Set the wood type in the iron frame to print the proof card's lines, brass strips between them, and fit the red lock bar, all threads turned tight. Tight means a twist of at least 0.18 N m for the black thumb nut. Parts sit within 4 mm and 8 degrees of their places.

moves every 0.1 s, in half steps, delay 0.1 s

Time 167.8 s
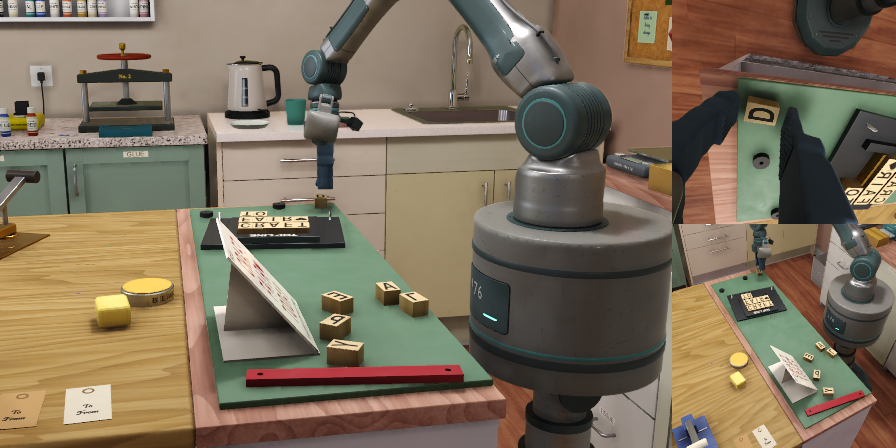C514 R493597699501598481506481402047e546475659

R502500496
R502504496500498500500
R502512496
R502516496
R502520496
R503518498
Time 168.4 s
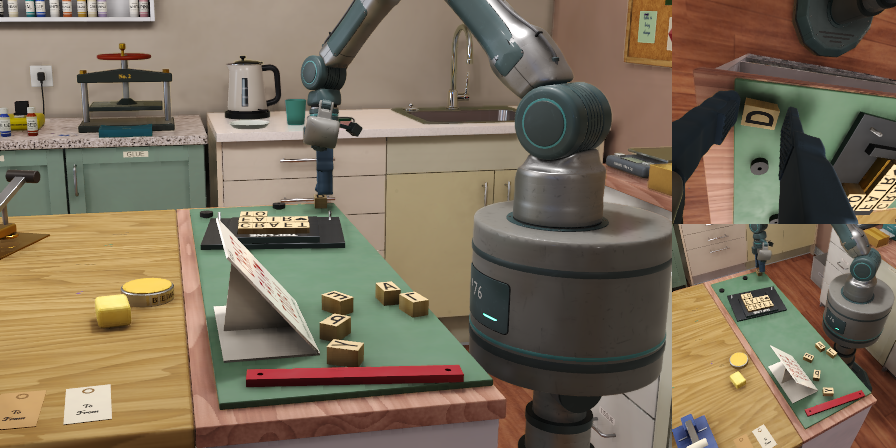C514 R493601699502598481507481402047e545476660

R502512499
R502506499
hold
hold
R503496498501500502487
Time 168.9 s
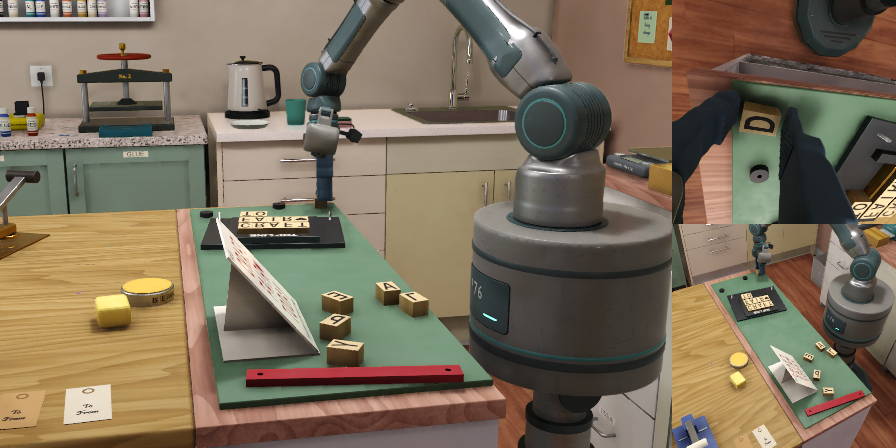C514 R493604699502598481507481402047e544477661

hold
hold
hold
hold
hold
R503498500500500500494
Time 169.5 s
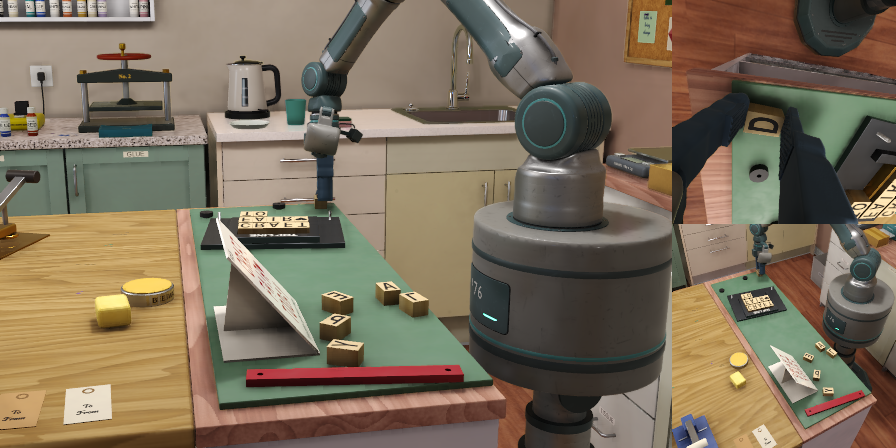C514 R493604699501598481507481402038e544477661

hold
hold
hold
R502490499
R503478498
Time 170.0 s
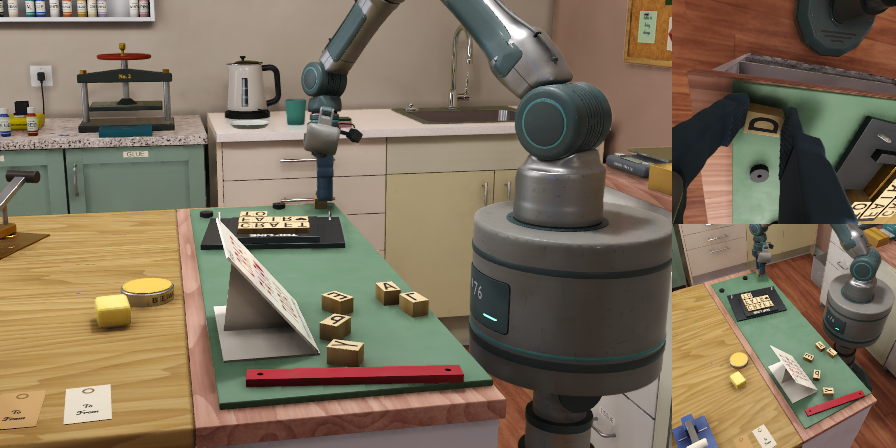C514 R493603699501598481507481402038e544477661

R502456496
R500438490
R491432474
R481440452
R471462424
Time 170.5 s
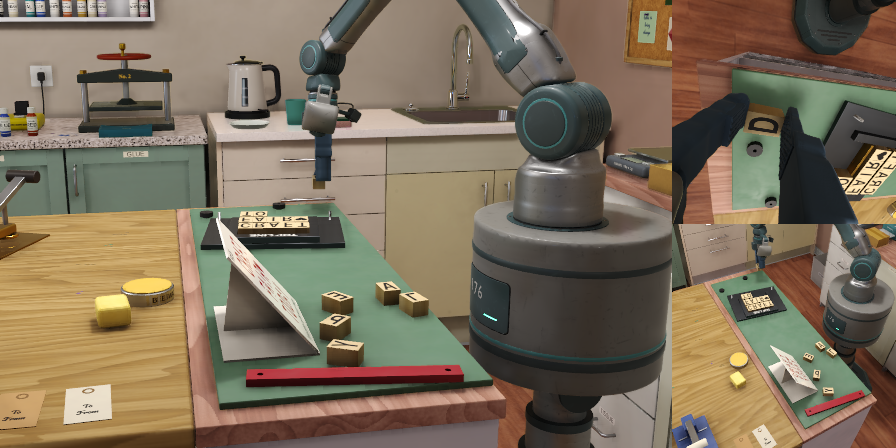C514 R491589694501598481507481402038e548470653

R462482401
R457494388498502501500
R456498383
R455504386
R456512391
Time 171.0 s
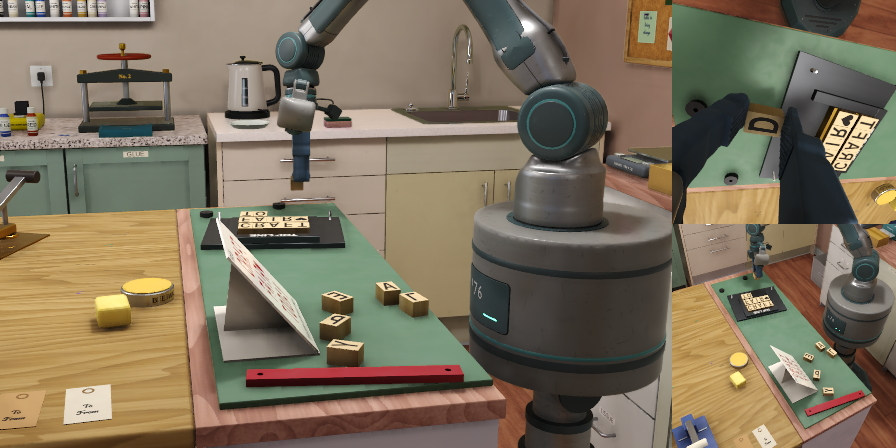C514 R479588665501598482506482402038e544466639

R465518409498502501500
R474520432
R486516461
R497508482
R501502494
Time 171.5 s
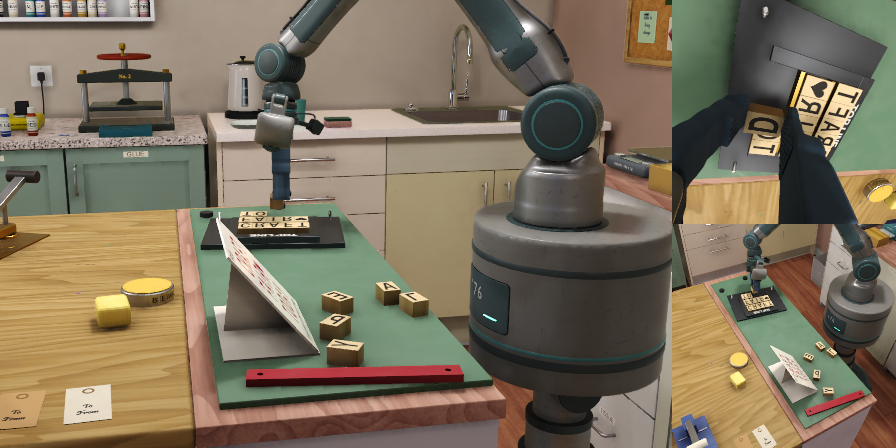C514 R473593650501598481505481402038e539467634

hold
hold
hold
R504502499
R504508499
R503516500
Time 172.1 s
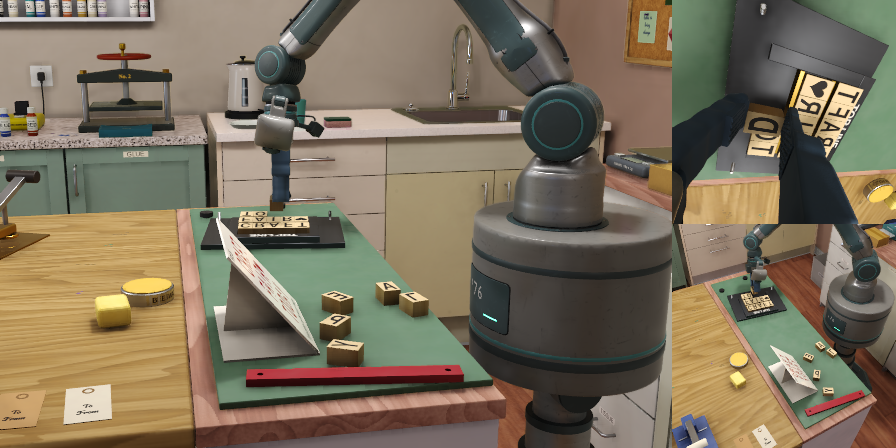C514 R473594649501598481505481402038e539467634

R502524499
R499526498
R496524498
R494512499
R494502499
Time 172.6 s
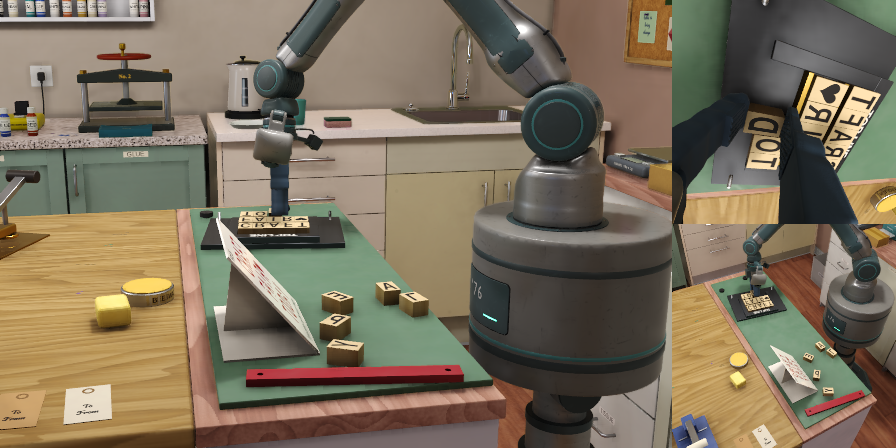C514 R472600650501598481505481402038e535471635

hold
R500498497500500500510
R500498497500500500506
hold
hold
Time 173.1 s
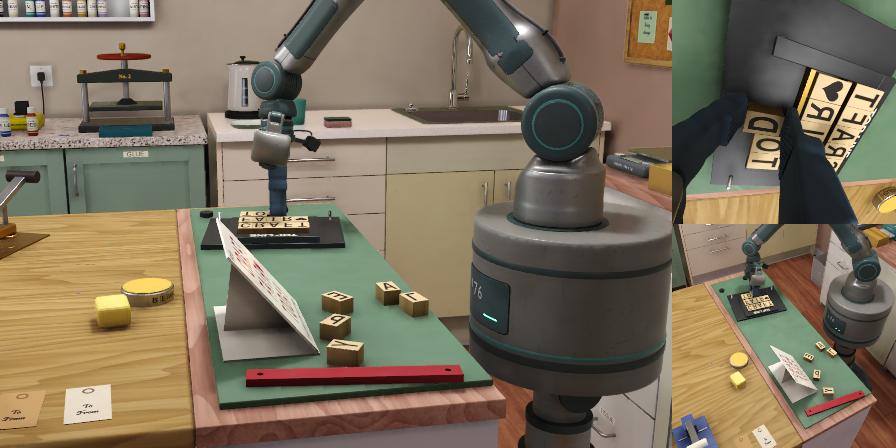C514 R471600649501598481505481402046e534471635

hold
hold
R503496500498500501500
R502492499487500500500
R500486497479500498500
R500486497479500498500
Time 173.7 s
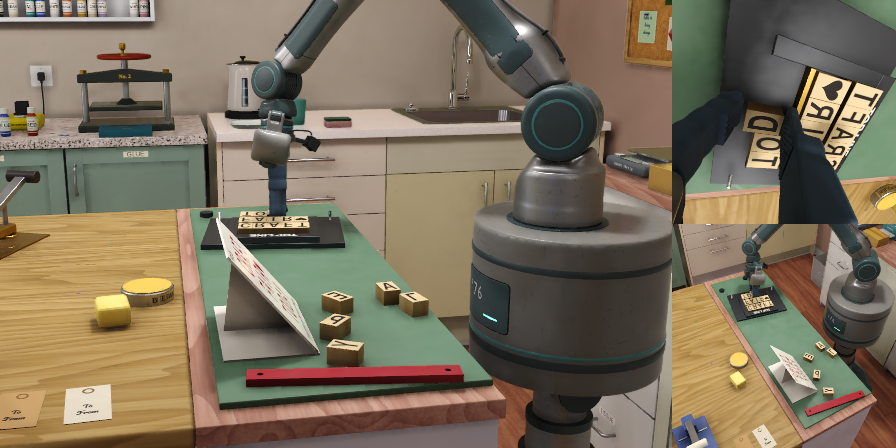C514 R471600649501597475505475403044e534472638

R501488492483500500500
R503494480
R502496476
R503498478
R504498485
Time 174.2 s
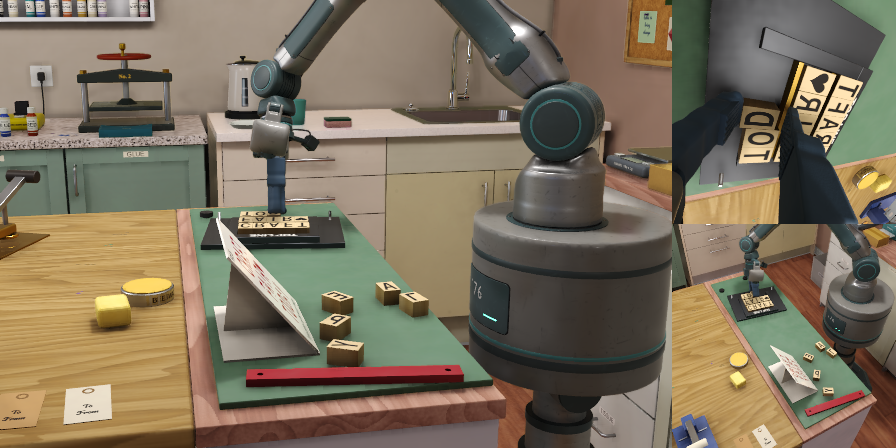C514 R471598646502594466505466406044e534473638

hold
hold
hold
R503498500
R502496503
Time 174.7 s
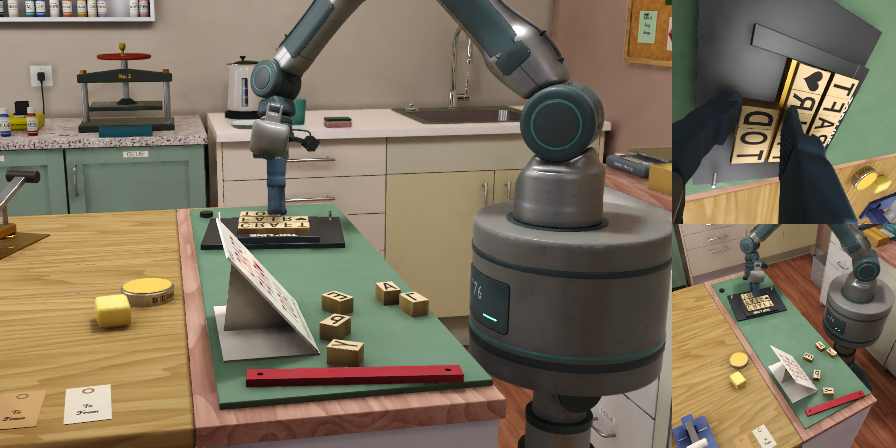C514 R471598645502594466505466406045e534472638

R502492503
R503484500
R506476491
R510472480
R521478457503496500500
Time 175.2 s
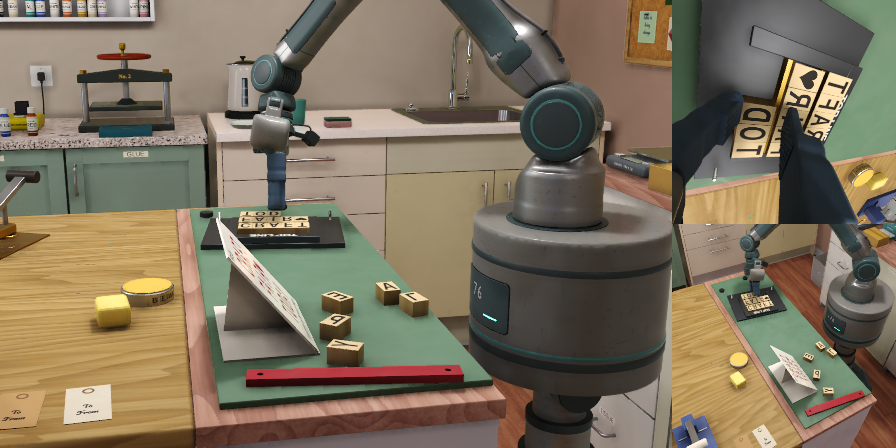C514 R471594644502594466505466406044e536470636

R533488433506496501500
R544494408507494500500
R550496393507494500500
R553496386506492501500
R554496385506492501500
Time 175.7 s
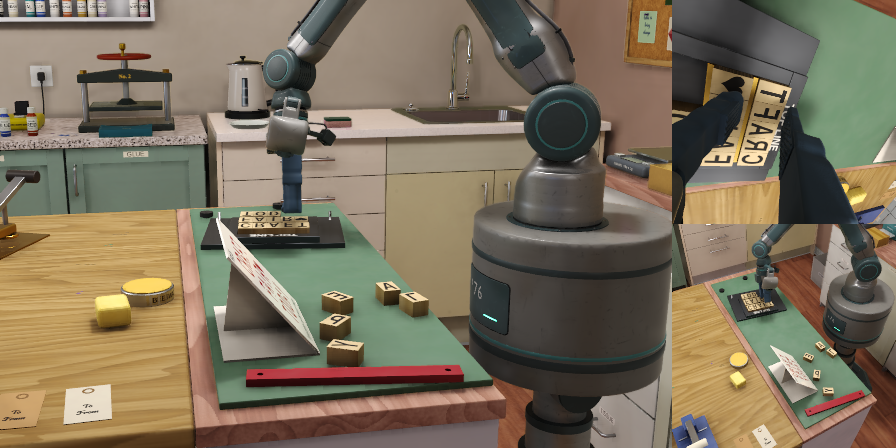C514 R482593620503596472510472405044e544461622

R554498385507492502500
R555498382507494502500
R555496382506494501500
R553496383506492501500
R553498383506492501500
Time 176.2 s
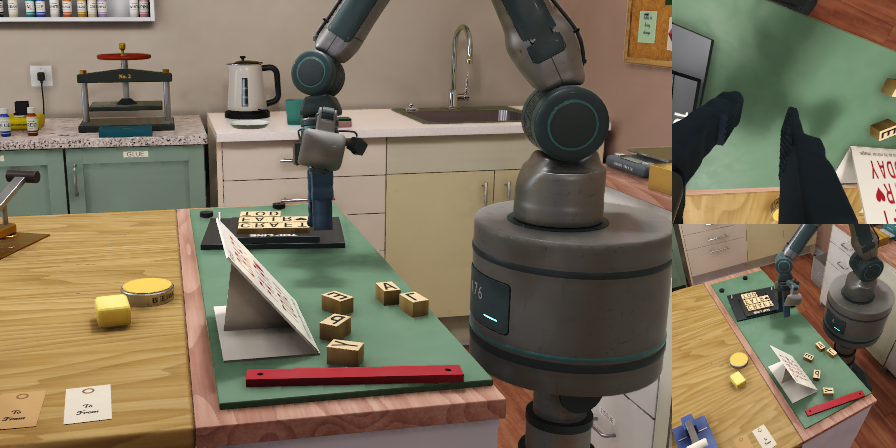C514 R496593589503598480517479404044e554455606

R555498382506492501500
R555498382506494501500
R553498383506494501500
R553504386506492501500
R549512391506492501500
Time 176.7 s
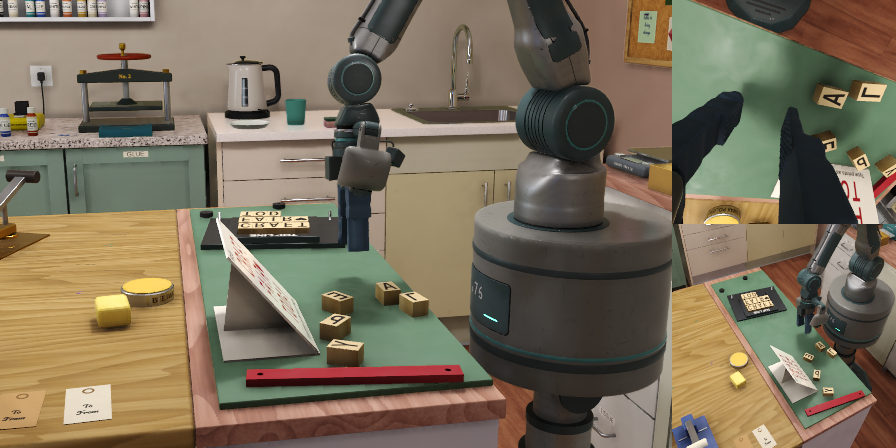C514 R510593558503599487524487404044e561454592

R540518410503494500500
R530522433500496500500
R519516461
R508508484
R502502496500500500500
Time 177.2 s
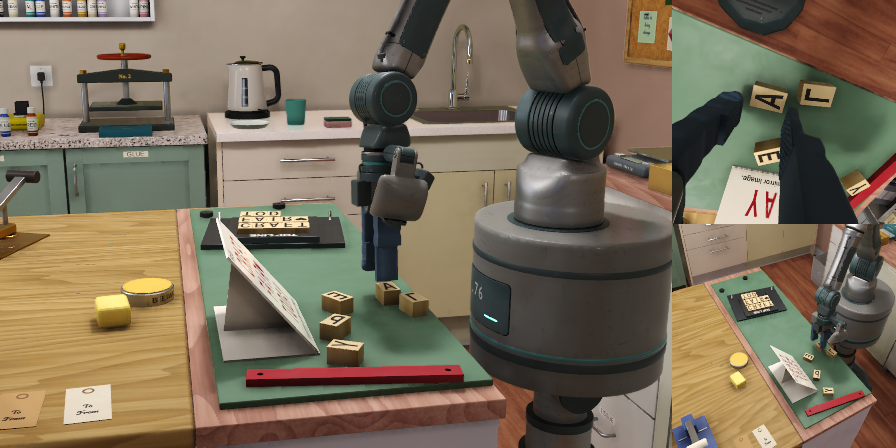C514 R518598543503599490527490404044e560456583

R501500502500500500500
R501498502
hold
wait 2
R500498503
R501498504
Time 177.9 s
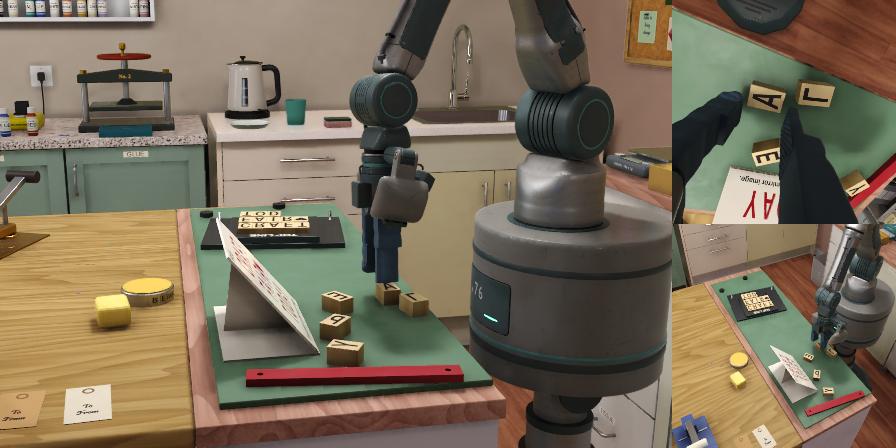C514 R517598543503599490527490404044e560456582

R501498504
hold
hold
R501500502
R501504502
R501512502
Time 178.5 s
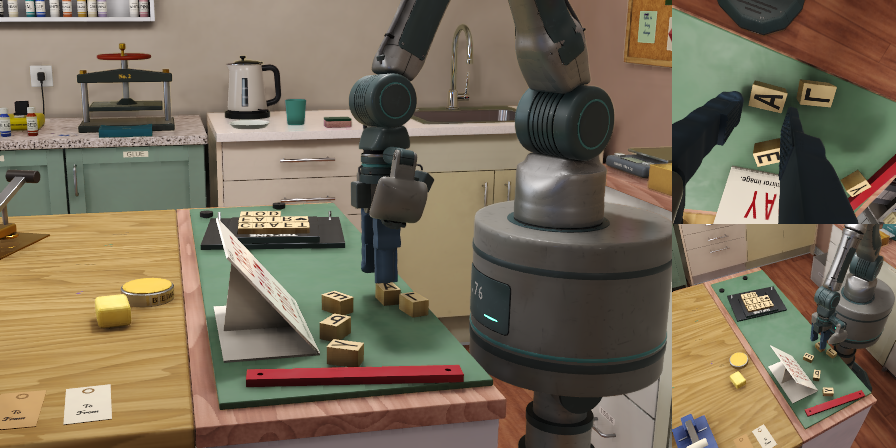C514 R517599543503599490527490404044e559457582

R501518502
R501520502
R501518502
R501512502
R501506502
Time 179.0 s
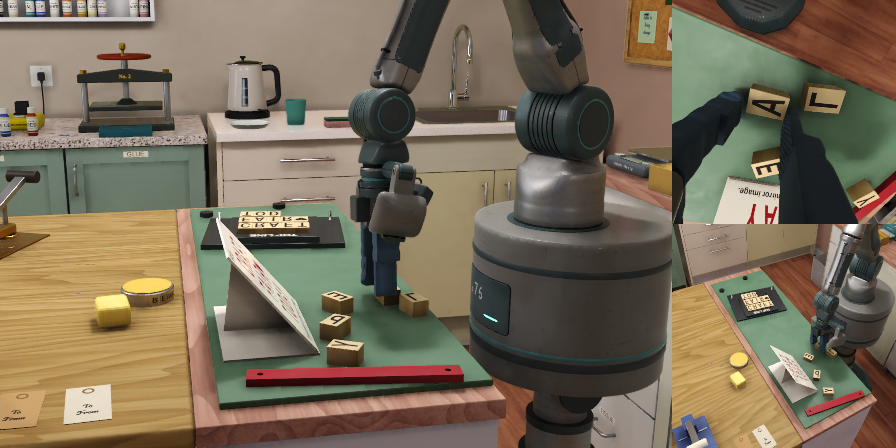C514 R517604543503599490527490404044e556459580

hold
hold
R501498502500500500490
hold
hold
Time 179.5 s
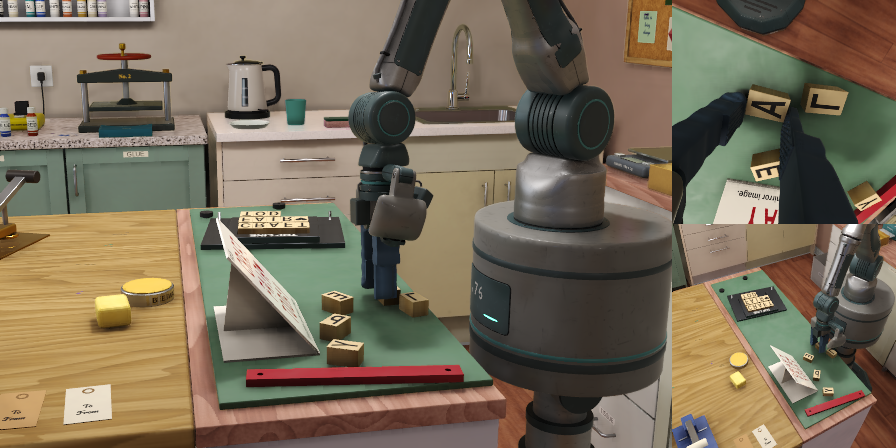C514 R517605543503599490527490404039e555459579

hold
hold
R501498502500500500493
R501498502500500500504
hold
hold
